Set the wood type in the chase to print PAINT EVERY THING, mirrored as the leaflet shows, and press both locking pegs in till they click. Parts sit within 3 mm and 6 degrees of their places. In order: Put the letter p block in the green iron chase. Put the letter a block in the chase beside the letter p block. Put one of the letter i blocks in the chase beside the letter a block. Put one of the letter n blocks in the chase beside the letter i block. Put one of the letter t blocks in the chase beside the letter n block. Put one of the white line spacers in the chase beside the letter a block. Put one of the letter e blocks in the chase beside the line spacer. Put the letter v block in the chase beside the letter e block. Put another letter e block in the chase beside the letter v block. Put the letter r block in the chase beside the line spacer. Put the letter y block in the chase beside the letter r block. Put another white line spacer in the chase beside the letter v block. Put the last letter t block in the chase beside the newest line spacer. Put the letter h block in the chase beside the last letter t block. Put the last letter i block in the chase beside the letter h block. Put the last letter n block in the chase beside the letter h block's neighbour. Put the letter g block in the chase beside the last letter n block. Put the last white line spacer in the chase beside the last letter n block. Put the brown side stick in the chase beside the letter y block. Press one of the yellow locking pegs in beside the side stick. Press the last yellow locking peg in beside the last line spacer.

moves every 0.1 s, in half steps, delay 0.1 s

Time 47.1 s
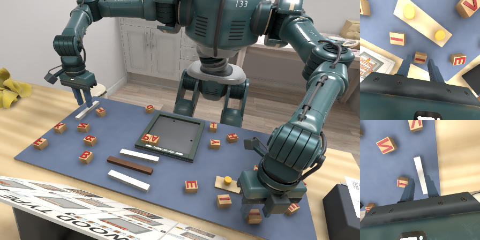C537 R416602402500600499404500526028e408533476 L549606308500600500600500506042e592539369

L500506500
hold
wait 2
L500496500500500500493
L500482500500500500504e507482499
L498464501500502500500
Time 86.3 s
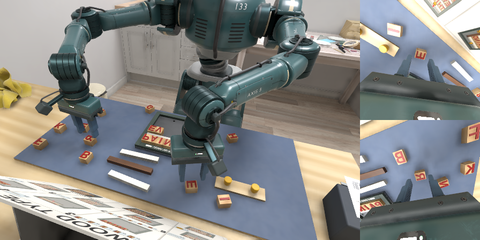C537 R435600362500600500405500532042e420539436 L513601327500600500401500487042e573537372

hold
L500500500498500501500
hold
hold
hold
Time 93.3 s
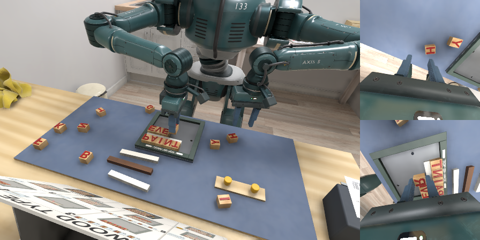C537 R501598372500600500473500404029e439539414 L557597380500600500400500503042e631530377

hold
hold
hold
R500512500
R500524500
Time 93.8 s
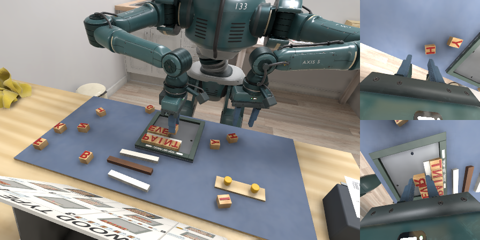C537 R501598372500600500473500404029e439539414 L557597380500600500400500503042e631530376

R500530500
R500528500
R499520498
R496510498
hold
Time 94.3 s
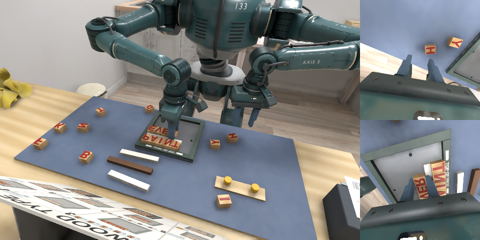C537 R501605372500600500473500404029e439542415 L557597380500600500400500503042e631530376

R497502500500500500510
R500500500500500500508
R500500500
R500500500
R500498500
R500488500
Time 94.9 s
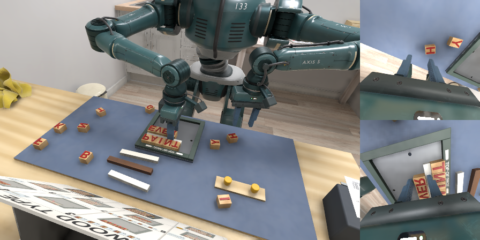C537 R500605372500600500473500404037e439542415 L557597380500600500400500503042e631530376

R498476501
R491474502500496500500 L498500497
R478478507500490500500 L491500495
R449482520500476500500 L478500489
R419482534502464499505 L468502482
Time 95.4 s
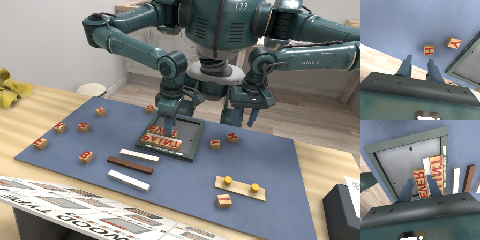C537 R498600373500600500477500403037e437539416 L556597379500600500400500503042e630530376

R400484541503454500500 L461502477
R391486546503448500500 L457504475
R388490548502446499500 L456506474
R388496548502446499500 L454508475
R386502547501446502500 L456508476
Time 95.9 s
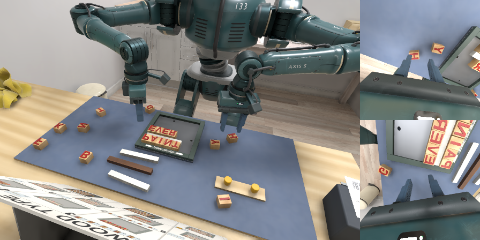C537 R472596383501600500519500402042e419536437 L546598373500600500400500503042e620531372

R386506547501446502500 L457510475
R388510548503446500500 L463510479
R391514546502448499500 L471508482
R406516539500454500500 L481504489
R424516533501462502500 L491502495
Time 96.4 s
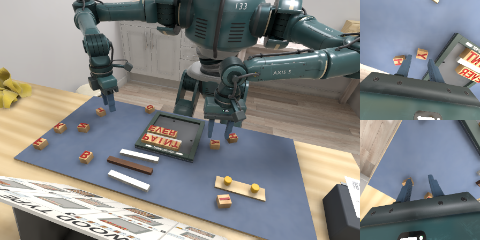C537 R439598397501600500566499425042e409535463 L535601367500600500400500503042e609533369

R452510520501476502500 L498502497
R475506510501488502500
R490502503
hold
R500500500500500500500
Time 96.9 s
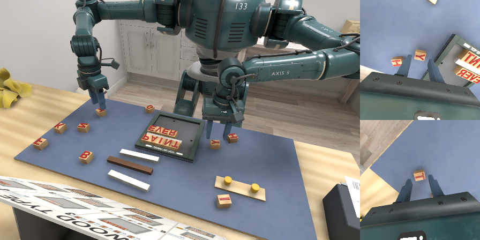C537 R430600401500600500577500437042e408535472 L534601366500600500400500503042e608534369

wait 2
L500514500e497500500
L500528500
L499532498
L500528497500500500483
L500516500
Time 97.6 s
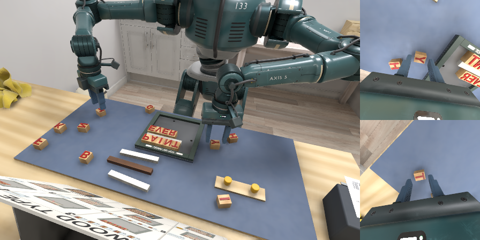C537 R430600401500600500577500437042e408534472 L534605366500600500400500503042e608535369

hold
L500500500
hold
hold
L500496500500500500494
L500480500
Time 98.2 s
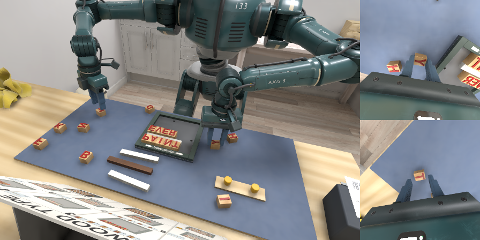C537 R430600401500600500577500437042e408535472 L534608366500600500400500503029e607536369

L499464498
L496456501500492500500
L485456504500482500500
L467468506500458500500
L451484509500434500500e449490494
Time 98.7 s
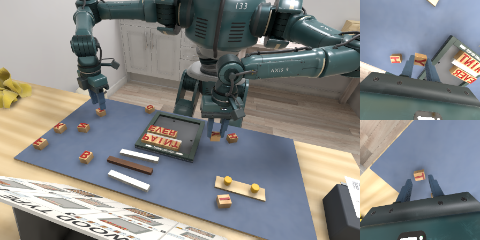C537 R430600401500600500577500437042e408535472 L533599366500600500400500497029e607533369

L439494510500418500500e435494495
L433496512500410500500e432498498
Re498492501 L432500514500408500500
L433504512500408500500
L442510510500420500500
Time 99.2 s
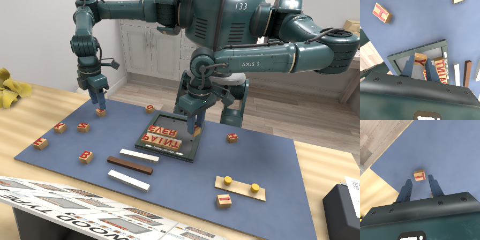C537 R430600401500600500577500437042e408534472 L516597369500600500429500430029e591531368

L453510509498436501500
L471506505498458501500
L484504502500478500500
L494502499501492502500
L498500501
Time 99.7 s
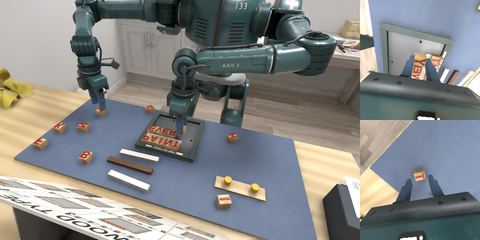C537 R430600401500600500577500437042e408534472 L506599371501600500473500404029e580534370

hold
hold
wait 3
L500514500
L499528498499500498500
L499534498
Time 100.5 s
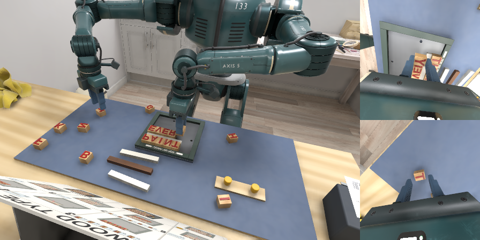C537 R430600401500600500577500437042e408534472 L506600371500600500473500404029e580535370

L499528498
L499520498
L496510498
hold
L499502498500500500510
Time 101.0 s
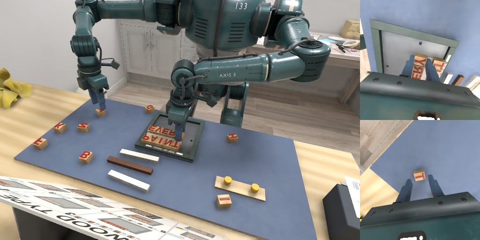C537 R430600401500600500577500437042e408534472 L505606371500600500473500404029e579538370

L500502500500500500508
hold
L500500500
L500498500
L500486500
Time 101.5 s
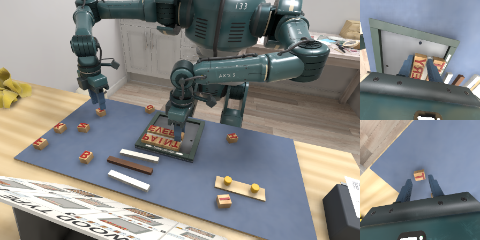C537 R430600401500600500577500437042e408534472 L505606371500600500473500404037e579538370

L499474498
L490474490500500503500e494478499
L473480478498498504500e480482503
L440486453495496507500
L411492433492496509489
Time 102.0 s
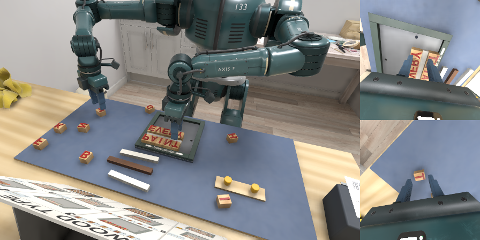C537 R430600401500600500577500437042e408534472 L501601367498600499474498404037e577535370

L405504425492496509500
L412514432493496511500
L440514453493498508500
L467508475495498504500
L487504490
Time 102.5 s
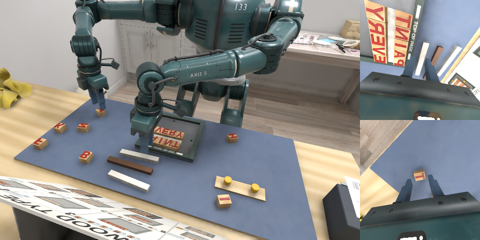C537 R430600401500600500577500437042e408534472 L480602352492599493477492403026e556539379

hold
L499502498498500501500
hold
hold
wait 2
L491514502
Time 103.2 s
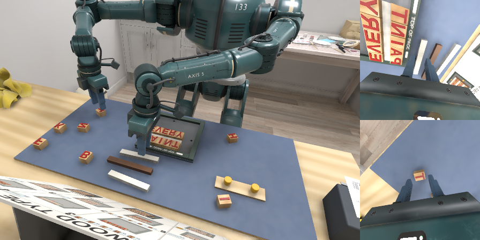C537 R430600401500600500577500437042e408534472 L479603351491599492478490403026e554539381

L481528502
L480534503
L487530500500500500485
L493518498
hold
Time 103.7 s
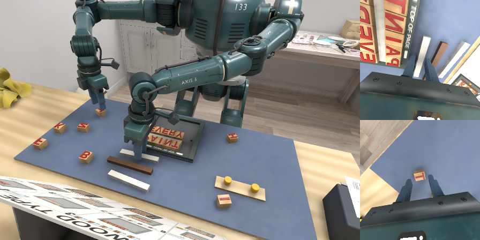C537 R430600401500600500577500437042e408534472 L476608351491599493478491403026e548543385

hold
L500498500
L498482501500500500494
L500464503
L506454508e523468481
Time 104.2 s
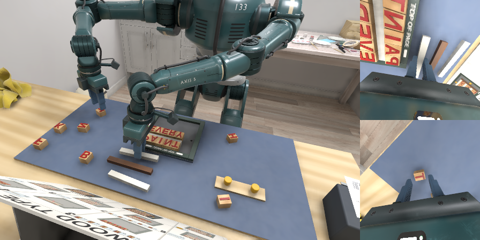C537 R430600401500600500577500437042e408534472 L475607351491599493478491403016e548543386

L515454519
L532466546504502499500
L549480574509504498500
L562492591509504498500e580488459
L567502600510504497500e572492468
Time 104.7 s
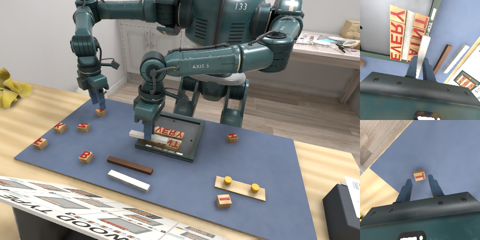C537 R430600401500600500577500437042e408534472 L483598363491599495476493403016e560536377

L559512591510504497500e555502479
L549514574509504498500e543508486
L532512546506502498500
L516508523
L506506511
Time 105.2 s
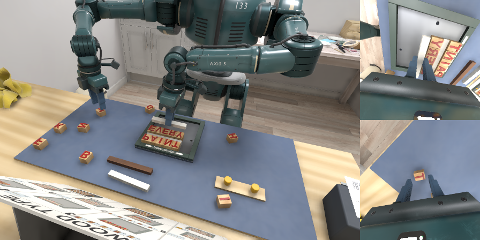C537 R430600401500600500577500437042e408533472 L496600381492600501473499404016e574536371

hold
L500500500
hold
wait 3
L500512500
L502522499
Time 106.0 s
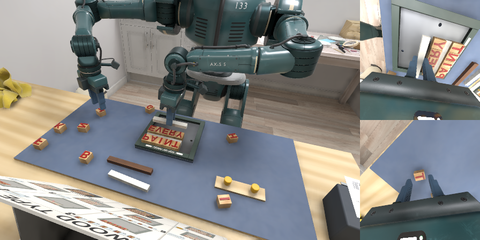C537 R430600401500600500577500437042e408533472 L496601383493600502473500404016e574536371

L502528499
R500502500 L499526498
R500514500 L497520500
R500526503 L496510501
R500530503
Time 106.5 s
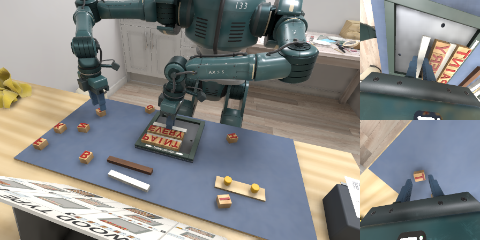C537 R430602401500600500577500437042e408534472 L496607382493600502474500404016e574540372

R500526500500500500483 L498502501500500500510
R500516500 L500502500500500500504
hold
hold
L500498500
R500500500500500500493 L500486500
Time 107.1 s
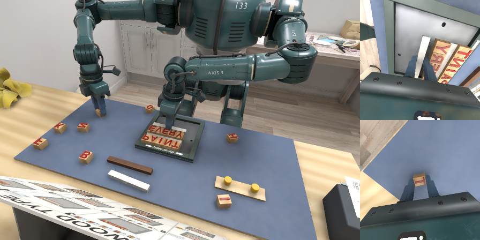C537 R430607401500600500577500437029e408535471 L496608382493600502474500404020e574540372

R500500500500500500504 L500476503
L504480518499502496500
L508492532498502491500
L509502537497500490500
L506508531498500491500e481490505
